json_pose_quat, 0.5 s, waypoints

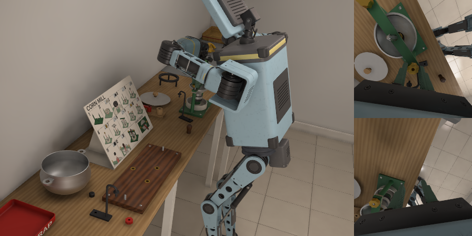R 299 -393 180, 0 0 -100, -76 -65 0, 42. L 349 -112 183, 0 -1 -100, -79 61 -1, 29. Base. Camera -445 1727 1020, 38 -80 -47, -87 -48 10
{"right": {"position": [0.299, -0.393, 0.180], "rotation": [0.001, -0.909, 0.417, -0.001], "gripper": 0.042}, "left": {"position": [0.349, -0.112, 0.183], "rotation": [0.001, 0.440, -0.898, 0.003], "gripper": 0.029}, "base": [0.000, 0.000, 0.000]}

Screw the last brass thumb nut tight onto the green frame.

{"right": {"position": [0.299, -0.392, 0.180]}, "left": {"position": [0.349, -0.111, 0.175], "gripper": 0.000}}
